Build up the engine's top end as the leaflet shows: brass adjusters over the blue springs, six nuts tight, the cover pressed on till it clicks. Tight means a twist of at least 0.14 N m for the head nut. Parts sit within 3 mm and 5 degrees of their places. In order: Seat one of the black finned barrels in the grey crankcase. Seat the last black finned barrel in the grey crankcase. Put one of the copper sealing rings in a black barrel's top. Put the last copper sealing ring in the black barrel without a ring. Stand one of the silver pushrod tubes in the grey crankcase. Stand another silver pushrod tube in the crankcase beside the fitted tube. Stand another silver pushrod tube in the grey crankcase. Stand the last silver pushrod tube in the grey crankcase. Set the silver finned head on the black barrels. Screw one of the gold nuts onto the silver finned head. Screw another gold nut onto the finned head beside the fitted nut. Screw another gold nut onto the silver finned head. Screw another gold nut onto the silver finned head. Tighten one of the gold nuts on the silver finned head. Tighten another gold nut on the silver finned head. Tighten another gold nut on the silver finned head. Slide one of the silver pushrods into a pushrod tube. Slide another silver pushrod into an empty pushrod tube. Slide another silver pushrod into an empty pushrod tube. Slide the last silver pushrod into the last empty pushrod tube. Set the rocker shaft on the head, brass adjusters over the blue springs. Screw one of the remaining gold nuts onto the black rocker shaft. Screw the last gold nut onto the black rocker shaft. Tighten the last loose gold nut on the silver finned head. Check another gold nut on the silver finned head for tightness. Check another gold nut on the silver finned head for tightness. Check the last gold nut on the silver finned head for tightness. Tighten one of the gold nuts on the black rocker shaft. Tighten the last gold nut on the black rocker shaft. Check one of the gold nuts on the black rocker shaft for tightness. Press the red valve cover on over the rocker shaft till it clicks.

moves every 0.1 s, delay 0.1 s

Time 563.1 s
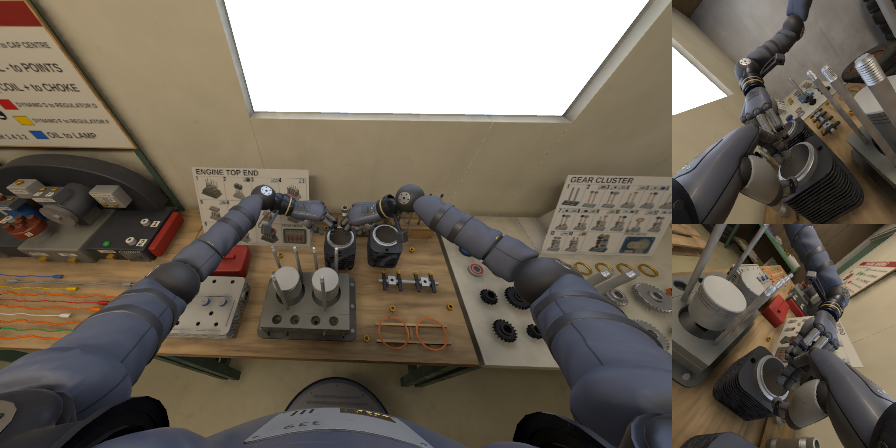C549 R517643364488597522401487504019t516530623i523565624m506565625r490540565l479539559e596593295 L494643366543590504410543509025t515473624i523433625m506433625r490460566l478461560e422602298 E502549

hold
Rr500500501
hold
hold
R500509499500502500500 L500508501500502500500
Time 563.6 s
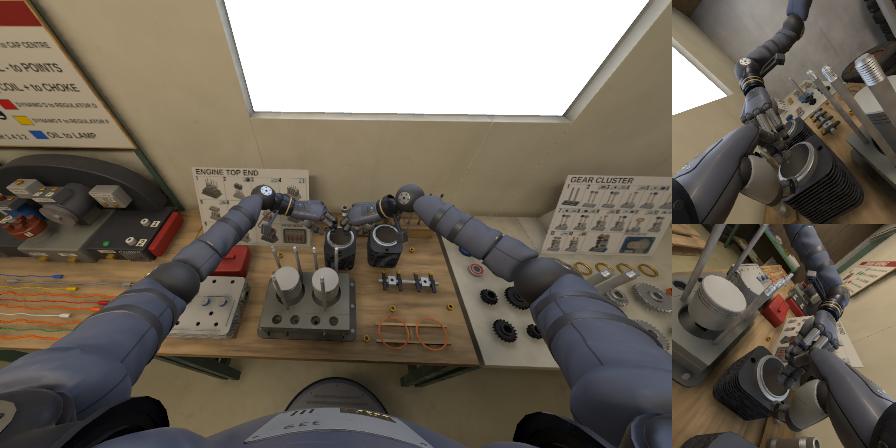C549 R517643364488597521401487504024t515527624i524566625m506566625r490540566l479539559e596593295 L494644366543590504410542509025t515473625i523433625m506433625r490460566l478461560e422602298 E502549

R500518498500503500500 L500517502500504500500
R500523498 L500522501
R500523500 L500523501
R500524500 L500524500
